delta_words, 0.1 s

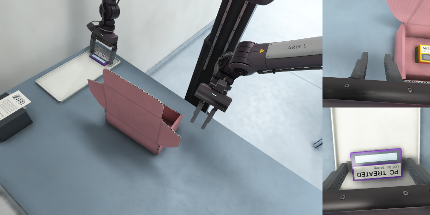R -187 710 812, -19 94 -28, -82 0 57, 109. L 207 595 401, -35 77 -54, -84 0 54, 30. Base. Camera 732, 11 79 60, 99 -13 0

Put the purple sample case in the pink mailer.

R right 0 tipaway 0 close 40 L right 0 B500500500
